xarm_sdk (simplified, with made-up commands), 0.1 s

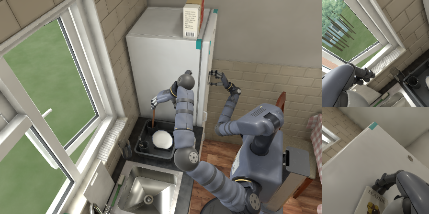R 394 -599 382, 99 11 1, -1 0 100, 73, tips 15 1 124, 24 89 125, 6 89 125, -10 40 61, -21 39 55. L 505 -46 587, 0 0 -100, -100 0 0, 96, tips 15 12 123, 21 -106 124, 4 -106 125, -13 -107 122, -28 -104 102. Camera 192 670 1375, 31 -64 -71, -93 -37 -7
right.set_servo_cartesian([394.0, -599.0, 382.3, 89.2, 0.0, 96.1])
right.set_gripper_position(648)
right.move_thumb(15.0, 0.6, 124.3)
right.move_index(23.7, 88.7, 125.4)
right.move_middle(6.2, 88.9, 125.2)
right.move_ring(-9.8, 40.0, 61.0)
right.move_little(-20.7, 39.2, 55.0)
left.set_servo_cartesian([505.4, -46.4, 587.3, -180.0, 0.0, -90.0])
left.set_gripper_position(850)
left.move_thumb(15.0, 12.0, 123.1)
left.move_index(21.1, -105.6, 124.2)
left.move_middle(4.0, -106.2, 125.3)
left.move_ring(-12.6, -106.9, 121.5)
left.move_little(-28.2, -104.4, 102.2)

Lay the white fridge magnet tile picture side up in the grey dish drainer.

right.set_servo_cartesian([398.6, -598.2, 381.8, 89.1, -0.1, 96.2])
right.set_gripper_position(517)
right.move_thumb(15.7, 13.1, 125.0)
right.move_index(23.5, 84.6, 125.5)
right.move_middle(6.1, 83.7, 125.1)
right.move_ring(-9.9, 40.1, 58.8)
right.move_little(-20.7, 39.2, 53.2)
left.set_servo_cartesian([507.1, -46.2, 586.6, -180.0, 0.0, -89.9])
